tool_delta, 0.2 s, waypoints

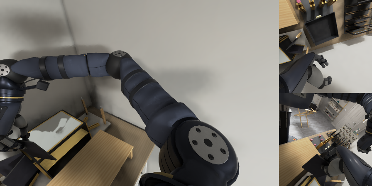R -367 360 226, 0 100 0, -12 0 -99, 1, tips 15 37 124, 24 53 126, 6 53 126, -10 43 56, -22 42 51. L -625 272 52, -99 14 7, -14 -99 1, 36, tips 15 -21 124, 24 -73 125, 7 -72 125, -10 -40 66, -21 -39 59. Base. Head -60 36. Camera 687, 0 59 81, 100 0 0

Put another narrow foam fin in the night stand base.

R491442497500499530499t500508497i499496499m500496498r500500500l500500500 L500500500500500500499t500500500r500500500l500500499
